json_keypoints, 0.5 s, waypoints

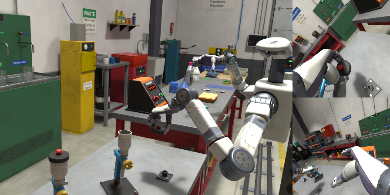R 451 -77 470, -1 90 -43, 94 16 31, 96, tips 15 -12 123, 21 106 124, 4 106 125, -13 107 122, -28 104 102. L 453 448 225, 16 5 -99, -98 14 -16, 52, tips 15 -13 124, 24 -79 125, 6 -79 125, -10 -43 56, -22 -42 51. Base. Camera -90 1501 654, 49 -84 -24, -86 -51 5
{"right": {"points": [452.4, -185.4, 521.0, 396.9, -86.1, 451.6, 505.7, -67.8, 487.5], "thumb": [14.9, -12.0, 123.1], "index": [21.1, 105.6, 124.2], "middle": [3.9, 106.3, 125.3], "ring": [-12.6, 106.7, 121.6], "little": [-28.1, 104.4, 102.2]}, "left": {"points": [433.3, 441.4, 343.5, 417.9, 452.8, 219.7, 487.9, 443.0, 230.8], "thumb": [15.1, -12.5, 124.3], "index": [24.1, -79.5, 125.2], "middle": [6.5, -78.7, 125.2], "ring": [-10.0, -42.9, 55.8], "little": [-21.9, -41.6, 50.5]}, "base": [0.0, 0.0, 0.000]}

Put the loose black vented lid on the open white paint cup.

{"left": {"points": [449.5, 527.2, 390.4, 436.7, 526.8, 267.7, 491.8, 539.8, 275.2], "thumb": [17.5, -36.0, 120.3], "index": [22.8, -67.5, 123.5], "middle": [6.2, -67.7, 121.9], "ring": [-10.1, -43.2, 55.7], "little": [-21.5, -41.6, 50.4]}}
